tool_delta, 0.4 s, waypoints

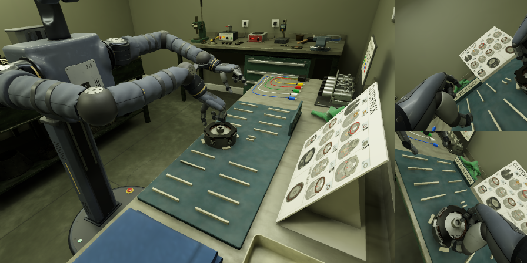R 38 420 755, -7 100 0, 100 7 2, 32, tips 15 14 125, 15 78 125, 6 44 74, -10 40 66, -21 39 59. L 158 360 959, 44 82 -36, -64 57 52, 47, tips 15 -4 123, 15 -89 124, 6 -44 74, -10 -40 66, -22 -39 60. Base. Camera 513, -3 52 86, 100 6 0

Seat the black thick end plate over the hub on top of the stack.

R499514502495500500491t500503500i500499500m500500501r500500500l500500501 L500500499500500500499t500500500m500500500r500500500l500500500 B500500500
